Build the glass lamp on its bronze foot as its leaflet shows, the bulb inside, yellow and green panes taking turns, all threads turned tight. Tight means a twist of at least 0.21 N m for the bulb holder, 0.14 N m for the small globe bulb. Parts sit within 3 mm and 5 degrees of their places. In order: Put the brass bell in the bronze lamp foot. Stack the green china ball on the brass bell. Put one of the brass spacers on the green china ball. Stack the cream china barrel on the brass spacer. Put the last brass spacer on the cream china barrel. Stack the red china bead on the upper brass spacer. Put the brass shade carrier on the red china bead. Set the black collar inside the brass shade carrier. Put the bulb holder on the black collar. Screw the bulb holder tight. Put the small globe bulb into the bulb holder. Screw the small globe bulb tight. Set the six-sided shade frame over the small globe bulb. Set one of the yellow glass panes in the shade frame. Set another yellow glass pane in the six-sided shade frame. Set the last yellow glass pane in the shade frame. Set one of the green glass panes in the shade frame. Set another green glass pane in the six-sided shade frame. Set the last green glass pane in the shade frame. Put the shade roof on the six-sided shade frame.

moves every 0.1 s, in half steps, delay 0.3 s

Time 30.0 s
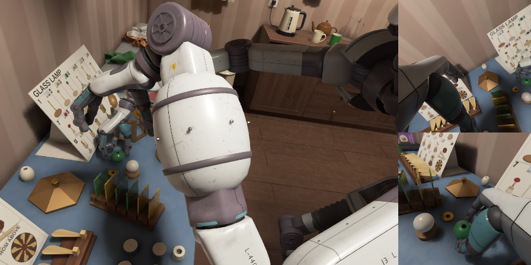C537 R447679433522591464416499445030t521524654i522592654m509555593e553603517 L467594370499600500600501495119t522514652i530370654m506370654e537609287

Rm500500496
Rm500500496
Rm500500496
hold
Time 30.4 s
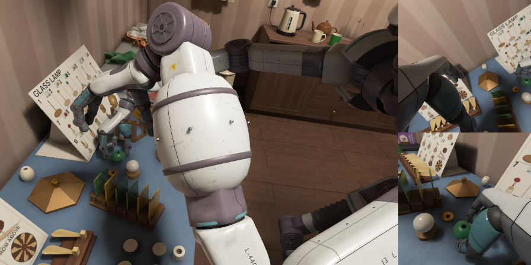C537 R446679433522591464416499445027t521524653i522589654m509554588e553603517 L467594370499600500600501495119t522514652i530370654m506370654e537609287

R500498500m500500496
R500488500
R501472502
R506448505500502500500t504527493m500501498
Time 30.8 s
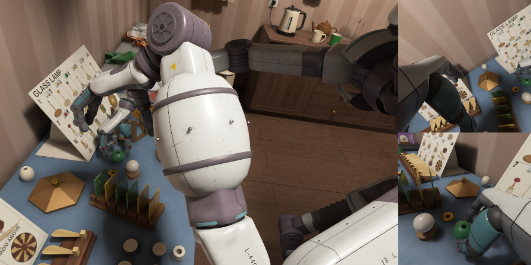C537 R446679433522591464416499445027t521524653i522589654m509554583e553603517 L467594370499600500600501495119t522514652i530370654m506370654e537608287

R515428508500506500500e515452535
R524408512500508500500e522440546
R529394514500510500500e527436550
R532392516499510498500e531438547
